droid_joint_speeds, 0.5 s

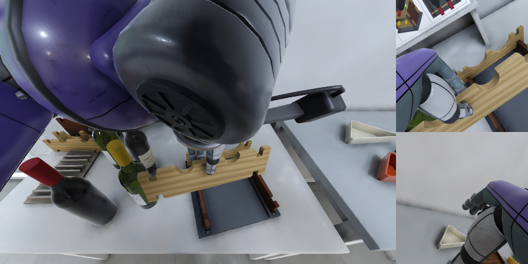R joints 118 102 -56 136 -119 90 -119, 387 -440 396, 32 -22 -92, 76 -52 39, 96, tips 15 -12 123, 21 106 124, 4 106 125, -13 107 122. L joints 123 15 -71 134 84 -114 123, 321 -20 283, -16 -7 -98, -98 -14 17, 7, tips 16 -36 125, 21 -59 126, 4 -58 125, -12 -57 122. Torso joints 426. Base. Head 0 43. Camera 171 0 513, 73 0 -68, 0 -100 0

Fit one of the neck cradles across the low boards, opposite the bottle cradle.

[0.00, 0.00, 0.00, 0.00, 0.00, 0.01, 0.00, 0.00, 0.000, 0.000, 0.000, 0.000, 0.000, 0.000, 0.000, 0.000, 0.000, 0.000, 0.000, 0.000, -0.14, -0.69, -0.63, -0.34, -0.59, 0.04, 0.32, 1.00, 0.000, 0.000, 0.000, 0.000, 0.000, 0.000, 0.000, 0.000, 0.000, 0.000, 0.000, 0.000, 0.000, 0.000, 0.000, 0.000, 0.00, 0.00]
